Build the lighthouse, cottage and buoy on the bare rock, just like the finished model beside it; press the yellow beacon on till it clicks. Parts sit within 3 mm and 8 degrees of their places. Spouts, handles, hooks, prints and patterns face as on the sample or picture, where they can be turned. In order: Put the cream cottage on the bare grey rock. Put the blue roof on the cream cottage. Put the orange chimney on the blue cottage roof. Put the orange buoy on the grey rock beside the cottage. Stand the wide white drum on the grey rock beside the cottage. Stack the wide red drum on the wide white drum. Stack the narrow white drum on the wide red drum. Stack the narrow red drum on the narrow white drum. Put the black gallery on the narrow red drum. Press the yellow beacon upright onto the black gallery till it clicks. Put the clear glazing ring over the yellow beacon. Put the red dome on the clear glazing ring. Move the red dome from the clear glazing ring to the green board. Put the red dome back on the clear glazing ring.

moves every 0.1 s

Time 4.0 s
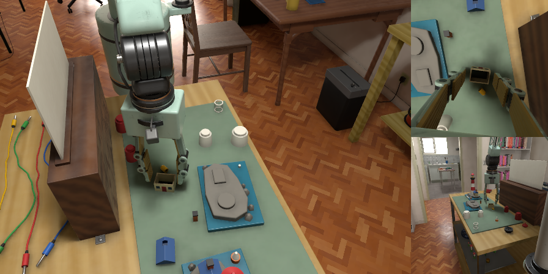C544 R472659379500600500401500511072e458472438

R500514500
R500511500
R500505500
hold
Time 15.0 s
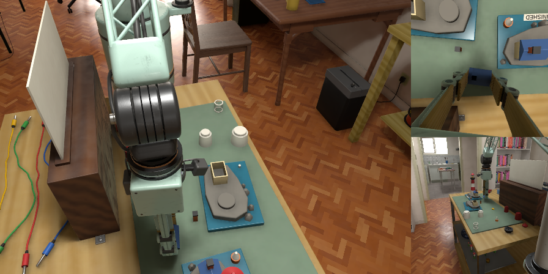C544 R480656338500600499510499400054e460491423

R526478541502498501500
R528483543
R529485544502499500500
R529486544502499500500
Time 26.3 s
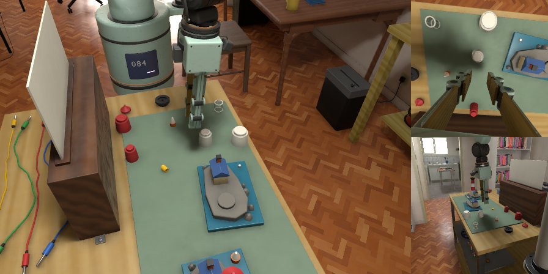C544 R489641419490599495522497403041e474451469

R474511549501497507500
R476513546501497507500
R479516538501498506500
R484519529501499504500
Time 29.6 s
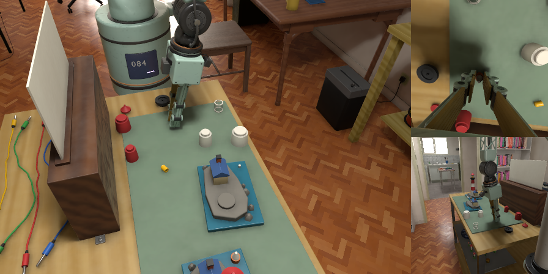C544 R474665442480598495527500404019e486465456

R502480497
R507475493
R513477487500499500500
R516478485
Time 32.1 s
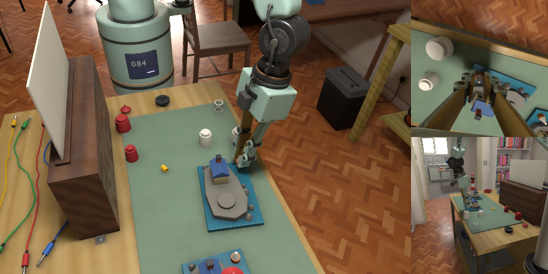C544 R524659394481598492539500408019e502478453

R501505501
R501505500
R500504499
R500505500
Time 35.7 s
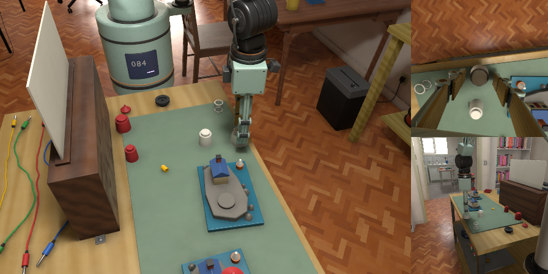C544 R526658423500600500501500400072e497466462

R500514500
R500507500
hold
hold
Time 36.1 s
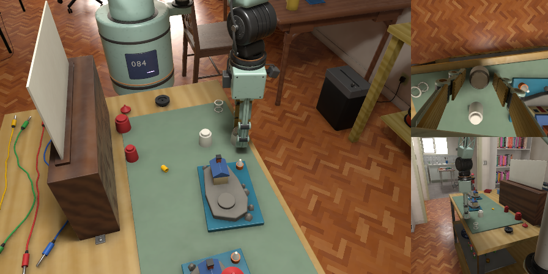C544 R526662423500600500501500400071e498469460

R499499500500500500476
hold
R500500500
hold
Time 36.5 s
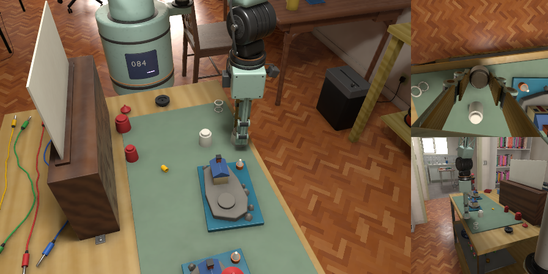C544 R526662423500600500501500400050e498469460

hold
hold
R500489499500500500497
R501477497500501500497
R503465488500505500497
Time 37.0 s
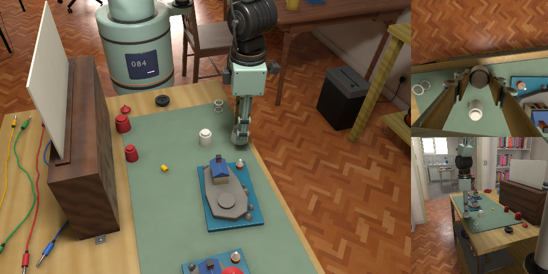C544 R526659422500600500501500400050e496466462

R507461476500508500497
R511467462500511500497
R514476453500514500500
R513487446500515500500
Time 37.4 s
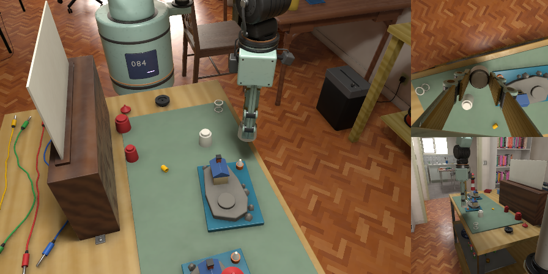C544 R530644408500600500485500401049e491462464

R508491444500515500500
R498492443499515500500
R489492444498515500500
R477492448498515499500
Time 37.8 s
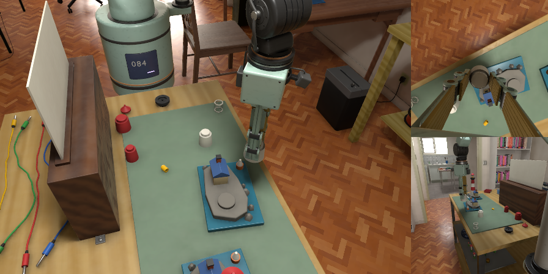C544 R530640385499600502464501407049e489469453

R469494452498515499500
R465501456498515500500
R467508461498514500500
R475520471498510500500
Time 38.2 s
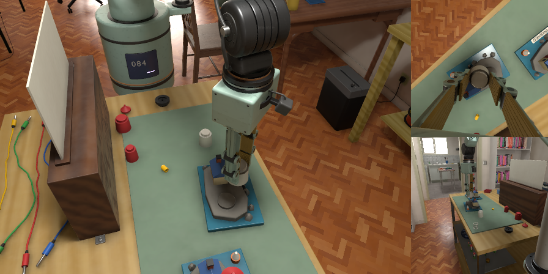C544 R517639366501600502445502417049e480474443

R483527482498506501500
R492526491498503501500
R497521497
R499511501
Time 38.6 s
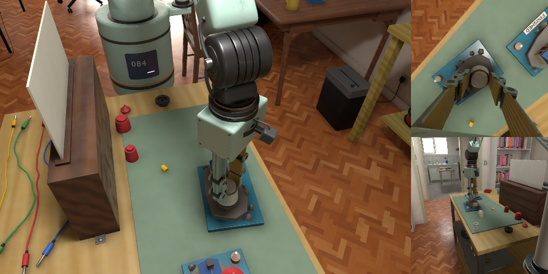C544 R512649361500600501440501420049e479481437

R501504501
hold
hold
hold
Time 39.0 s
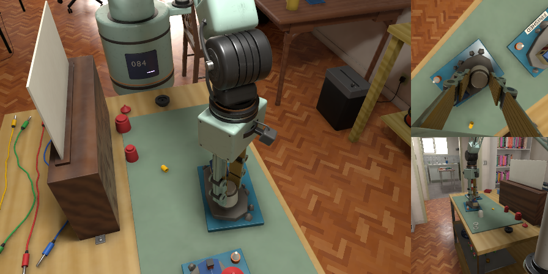C544 R512650361500600500440500420049e479481437

R500502500
R499504500
R499505500
R500504499
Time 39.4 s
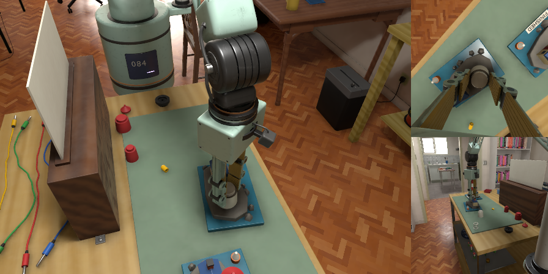C544 R512652361500600500440500420049e480482436

R500504499
R500505500
R500505500
R500504500
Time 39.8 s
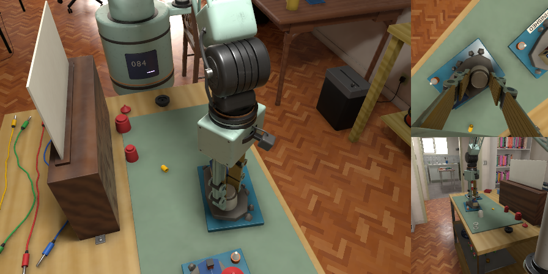C544 R512654361500600500440500420049e480483435

R500503500
hold
hold
R500501500500500500513
hold
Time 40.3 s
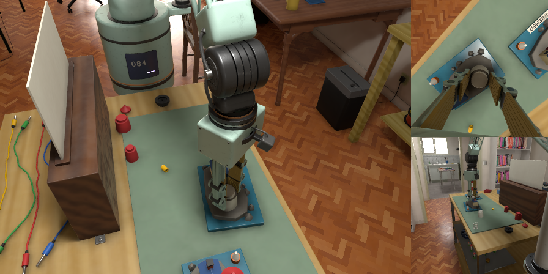C544 R512654361500600500440500420049e480484435

hold
hold
hold
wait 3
R500489500
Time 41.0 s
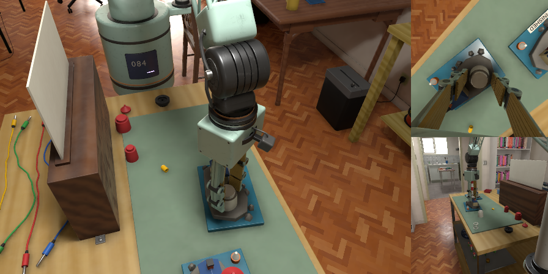C544 R512654361500600500440500420063e480484435

R498479501
R487471508500499501500
R473473515500497502503
R461480522500494504500
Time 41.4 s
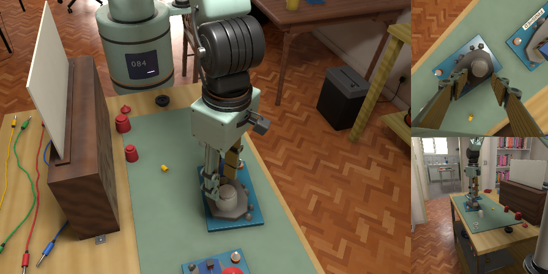C544 R506644364499600499441499419063e476475441

R454489526501492505500
R452497527502490507500
R450498528502489508500
R452499530502489508500
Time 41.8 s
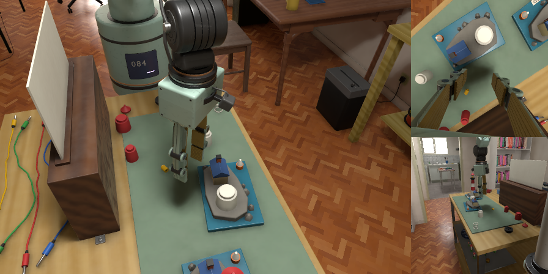C544 R487641375492600499454495412066e468466447

R453500532502490508500
R456501535503490508500
R460500539503489509500
R462500542503489509500
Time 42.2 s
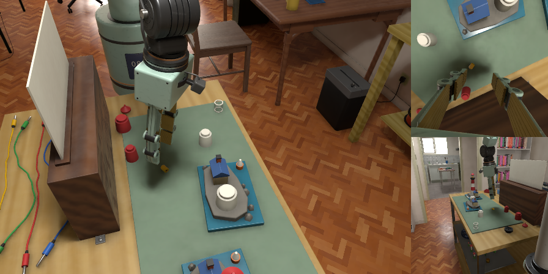C544 R468641390483599499468493405066e462459453

R465500544504490509500
R468501546504490509500
R471500549504489508500
R474500551505490508500
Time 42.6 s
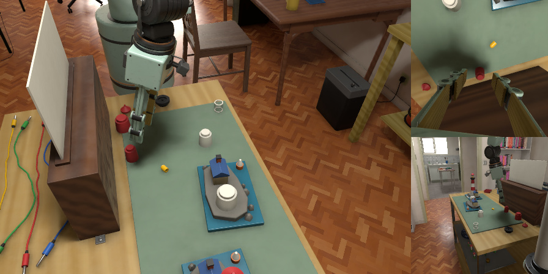C544 R455641409474597498484494401066e460453460

R476501551505490508500
R478504549505491508500
R478506547505492507500
R481510539504495505500
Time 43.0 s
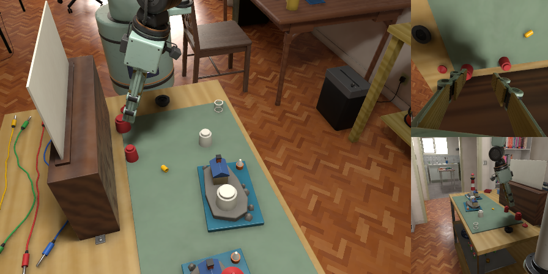C544 R445642430466594498499497400066e462450465

R485514530503497504500
R490516518
R494515508
R497509503
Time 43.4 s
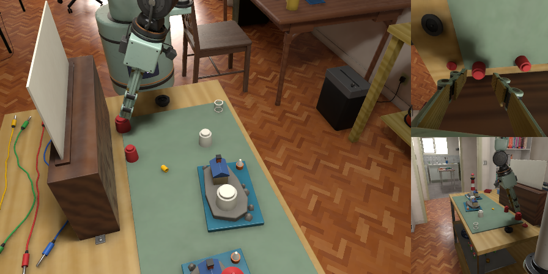C544 R441647438463593498502499400066e464454460

hold
hold
hold
R496510500
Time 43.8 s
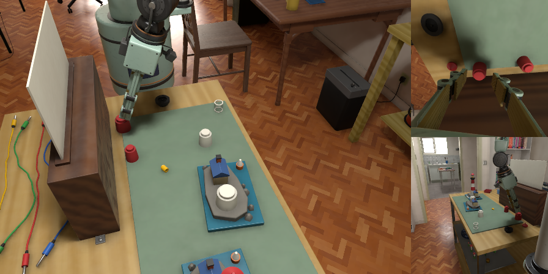C544 R440649438462593499501500400066e464454460

R492519500
R490526499
R490524500
R492520500
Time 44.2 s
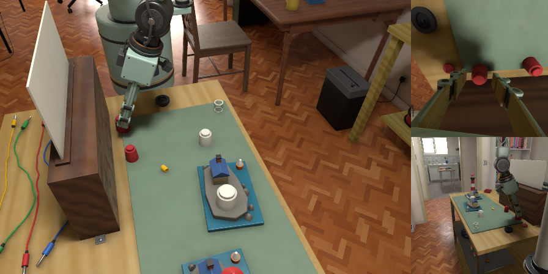C544 R437658438462593500501500400066e465462450

R494515500
R497507501
hold
hold
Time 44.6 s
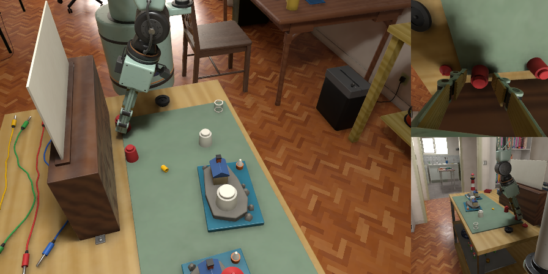C544 R435662439462593500501500400066e464466446

R500500499500500500476
hold
R500500500
hold
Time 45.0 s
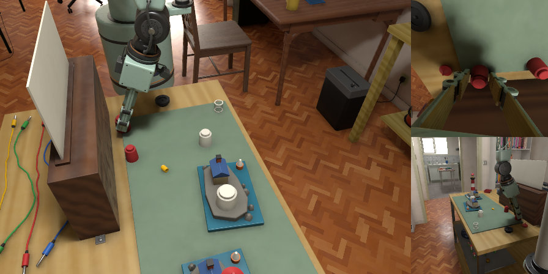C544 R435662438462593500501500400051e464466446

hold
hold
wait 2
R501490499
R504479495
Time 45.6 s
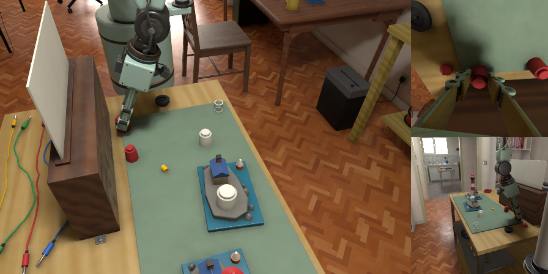C544 R435661438462593500501500400044e464465447

R515473486
R526474475500499500500
R535479466
R538484463500498500500
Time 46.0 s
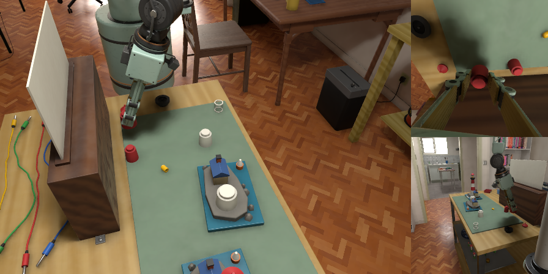C544 R444650429462593499502500400044e466457457

R540488460
R541489461500498500500
R541490460499497499500
R540491460499497499500
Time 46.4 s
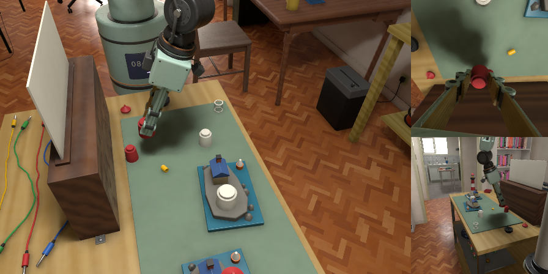C544 R462645413462593499505501400044e473459457

R539491461499497499500
R540491460
R540490461498498500500
R539491461498497500500
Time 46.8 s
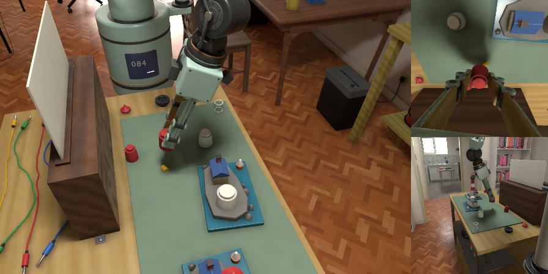C544 R478641397462593499507502400044e480464455

R539491461498497499500
R539491460498497499500
R540491460498497499500
R540491461
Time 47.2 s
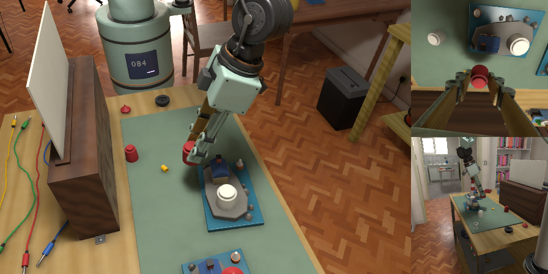C544 R495637380462593497511501401044e488470451

R538494462498498499500
R537497463498497500500
R531504468
R524510475
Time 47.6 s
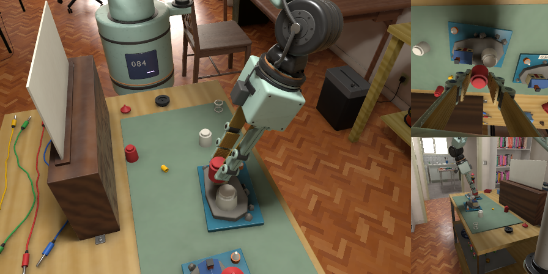C544 R511635365462592496513502401044e495481446

R513514485498499499500
R506515493
R501510499
hold
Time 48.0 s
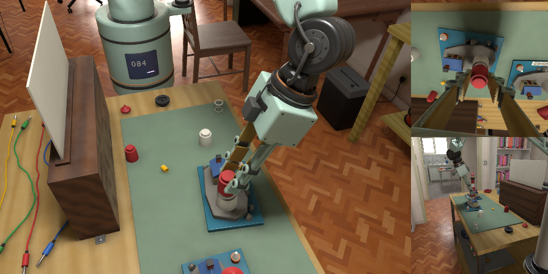C544 R514640361462593495514501401044e498486442

hold
hold
R499501499
R499502500
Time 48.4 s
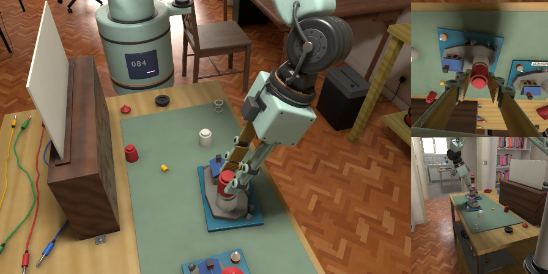C544 R514640361463593494514500401044e498486443

R500504500
R501505500
R500506500
R500505500
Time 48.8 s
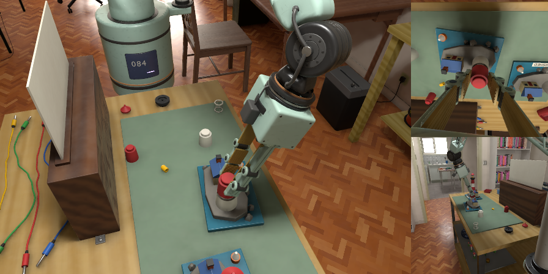C544 R514642361463593495514500401044e498487442

R500505500
R500505500
R500505500
R500503500
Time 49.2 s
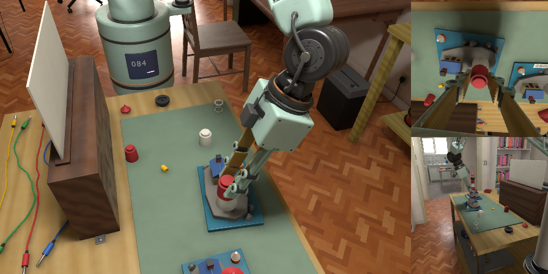C544 R514644361463593495514500401044e499488441

hold
hold
R500501500500500500513
hold
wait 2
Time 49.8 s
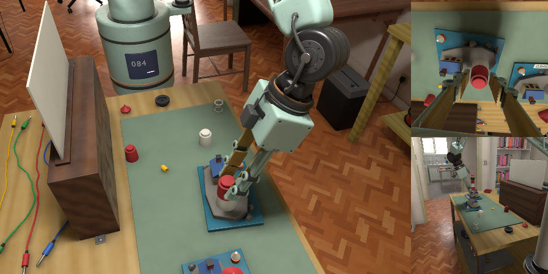C544 R514645361463593495514500401053e499488441

hold
hold
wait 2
R500491500
R500480502
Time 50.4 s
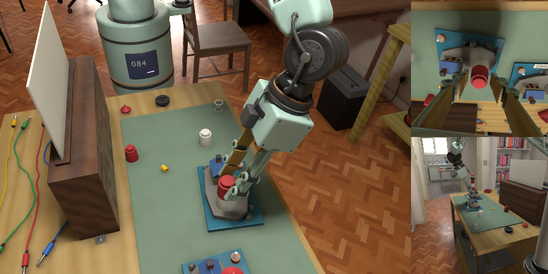C544 R514644361463593495514500401057e499488442

R498468508500501498500
R496465516500501497503
R491473531501502495500
R490487544501503492500
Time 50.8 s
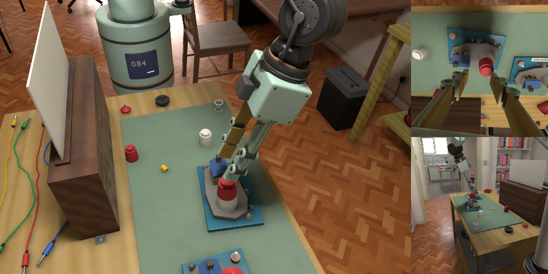C544 R513631368467594494513499401060e493475450

R487500550501503491500
R487506551502503490500
R487511550503504490500
R487513550503504490500
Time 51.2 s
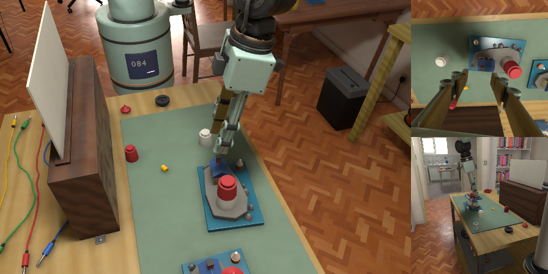C544 R507633389480598495509497400060e485461460

R487515550503504490500
R488516549503504490500
R488518546504503491500
R489519543504503492500
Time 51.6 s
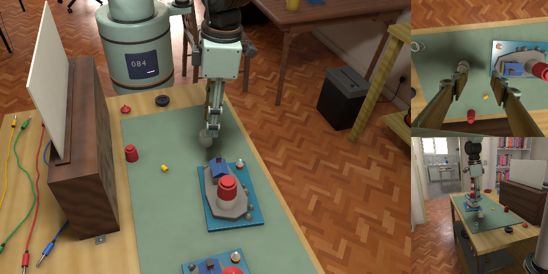C544 R502639410493600497504497400060e478454466

R491521534503503493500
R493521525
R496519513502501498500
R498516506502500499500
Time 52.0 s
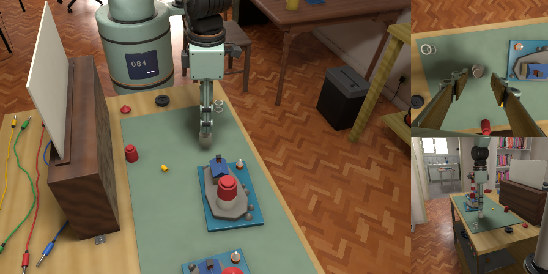C544 R500648421500600498501498400060e477455464

R498509502
hold
hold
hold
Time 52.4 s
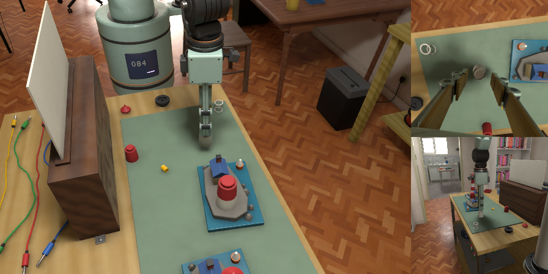C544 R499650421500600500501500400060e477457462

R501509500
R500517500
R500524500
R500524501
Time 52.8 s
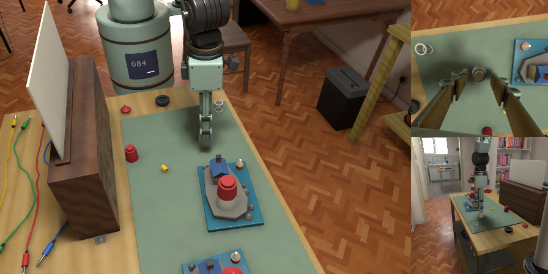C544 R499656421500600500501500400060e480461458

R500520500
R500514500
R500506500
hold
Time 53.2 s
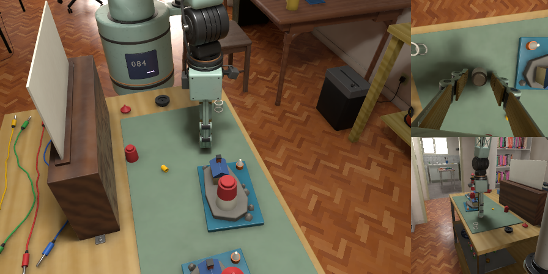C544 R499662421500600500501500400060e482465454

hold
R500500500500500500476
R500500500
hold
hold
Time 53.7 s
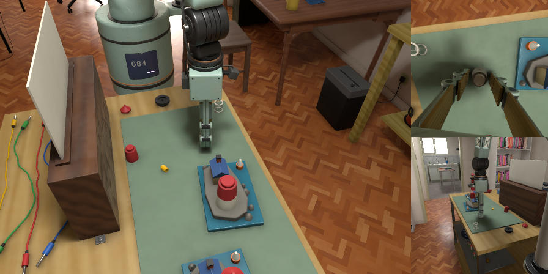C544 R499662421500600500501500400055e482465454

hold
hold
hold
hold
R501490499
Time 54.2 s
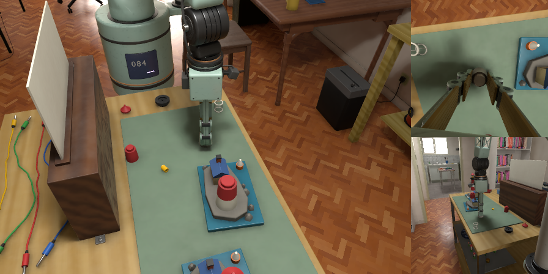C544 R499662421500600500501500400038e482465454

R503479497
R511469488500501500500
R519468478500502500500
R527470469501502500500
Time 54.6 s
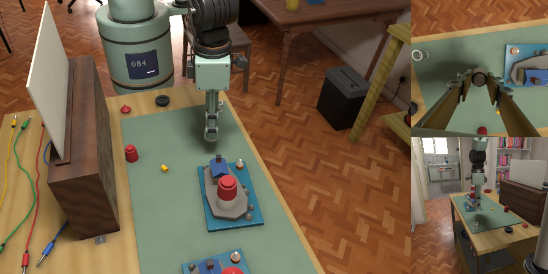C544 R504651416500600499500499400038e480459460

R531473464501503500500
R531477460500503500500
R527478457499503500500
R519477454499503499500
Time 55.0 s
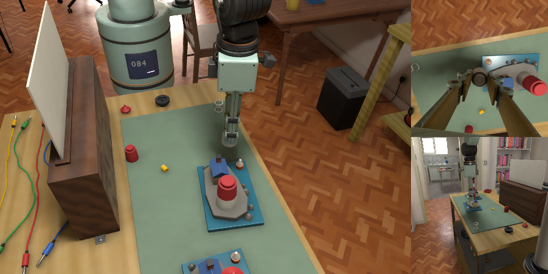C544 R517639398499600501495501400038e482460460

R512477452499503499500
R502477450499503499500
R495478450499503499500
R488481451498503499500
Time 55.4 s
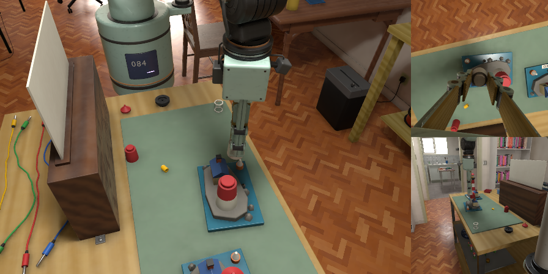C544 R517629377500600502491502400038e480464454

R486485453498503499500
R487494460498502500500
R489503467499502500500
R494511481
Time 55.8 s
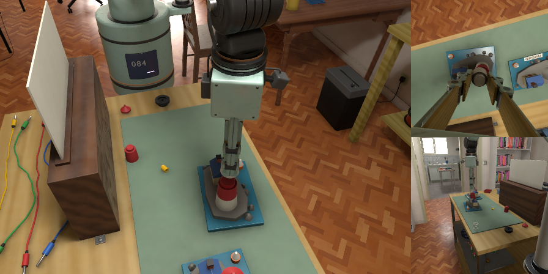C544 R513627362500600502488502401038e476469447

R496514492
R499510499
hold
hold
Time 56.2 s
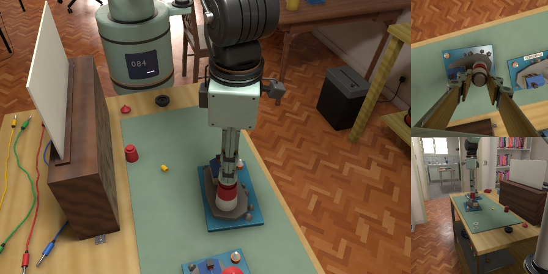C544 R512631361500600501488501401038e476472444

R500499500499500500500
R500500500
R500502500499500500500
R501504500
